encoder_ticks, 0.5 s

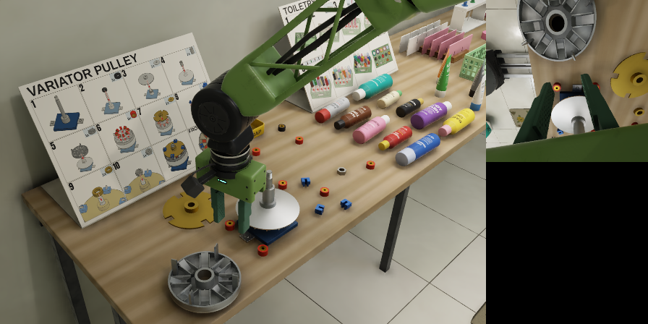R joints -9 42 92 0 45 94, 909 134 893, 0 0 -100, 100 9 0, 42. Torso joints 567. Base. Camera 486 640 1495, 50 -64 -58, -79 -62 0
1945,2531,3098,2044,2563,3115,42,567,0,0,2048

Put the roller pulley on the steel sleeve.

1887,2559,3087,2047,2546,3171,42,567,0,0,2048
